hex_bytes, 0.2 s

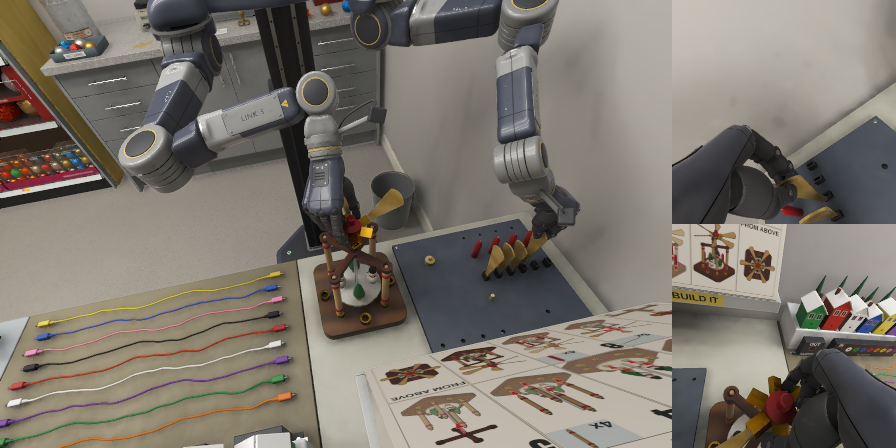R -15 463 386, 30 95 -8, -32 3 -95, 33, tips 15 13 124, 15 80 125, 6 43 74, -10 41 66, -21 39 60. L 381 564 426, 0 100 0, -98 0 -20, 0, tips 15 -40 124, 24 -53 126, 7 -54 125, -10 -42 56, -22 -41 51. Base. Camera 708, -7 76 65, 100 9 0

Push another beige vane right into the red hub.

7F77FB7F687C7D3667A7B8027FE80D8008008008008008008008008008008008007357FE679800800800FFF8008008008008008008008008007F47EA7FA800800800800800800
